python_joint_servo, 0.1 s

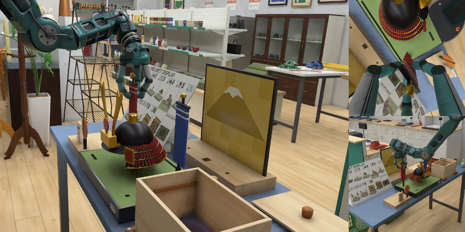R joints -6 29 78 -48 -98 -114, 537 -55 989, -7 -16 -98, -29 95 -13, 28, tips 0 -22 153, 19 11 152, -19 11 153. Torso joints 813. Base. Camera -60 -944 1208, 63 73 -26, 77 -64 5
arm.servo_j([-0.106, 0.501, 1.364, -0.845, -1.713, -1.994])
arm.gripper.move(0.028)
arm.move_thumb(0.000, -0.022, 0.153)
arm.move_index(0.019, 0.011, 0.152)
arm.move_middle(-0.019, 0.011, 0.153)
torso.move(0.813)
base.move(0.000, 0.000, 0.000)

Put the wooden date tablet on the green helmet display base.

arm.gripper.move(0.027)
arm.move_middle(-0.020, 0.011, 0.153)
